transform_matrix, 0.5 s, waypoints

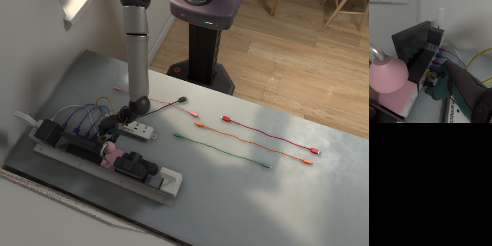R 740 -120 833, 48 0 -88, 7 -100 4, 5, tips 16 33 124, 15 61 125, 6 45 62, -10 43 56, -22 42 51. Base. Camera 969 316 1797, -39 -17 -90, -37 93 -1
matrix: 0.877 0.070 0.476 0.740 0.080 -0.997 -0.001 -0.120 0.474 0.039 -0.880 0.833; gripper: 0.005; thumb: 0.016 0.033 0.124; index: 0.015 0.061 0.125; middle: 0.006 0.045 0.062; ring: -0.010 0.043 0.056; little: -0.022 0.042 0.051
base: 0.000 0.000 0.000

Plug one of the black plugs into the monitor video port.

matrix: 0.868 -0.146 0.475 0.747 -0.108 -0.988 -0.106 -0.114 0.485 0.040 -0.874 0.834; gripper: 0.000; thumb: 0.019 0.059 0.113; index: 0.020 0.034 0.113; middle: 0.006 0.045 0.063; ring: -0.010 0.043 0.055; little: -0.021 0.041 0.051
